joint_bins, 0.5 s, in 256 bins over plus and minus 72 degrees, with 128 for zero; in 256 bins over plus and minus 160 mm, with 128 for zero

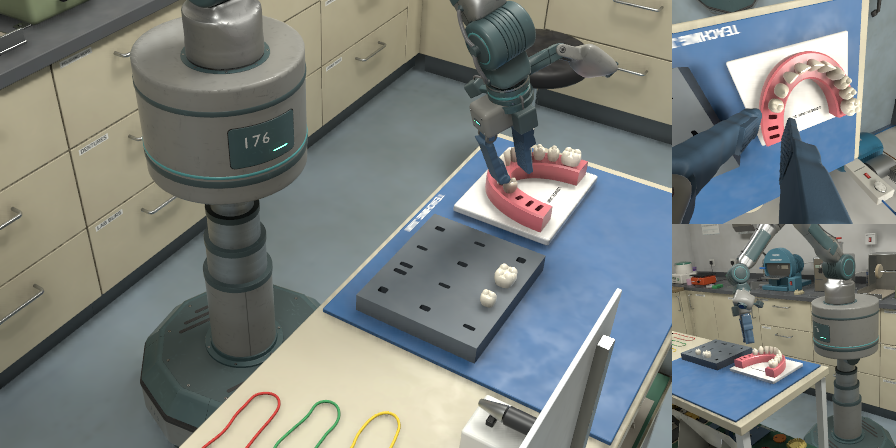R joints -13 41 92 23 43 7, 630 210 996, 5 29 -96, 17 94 29, 29. Torso joints 255. Base. Camera 1409 -688 1767, -65 45 -61, 57 82 0

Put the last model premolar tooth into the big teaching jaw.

138 131 120 125 126 152 83 128 128 128 128
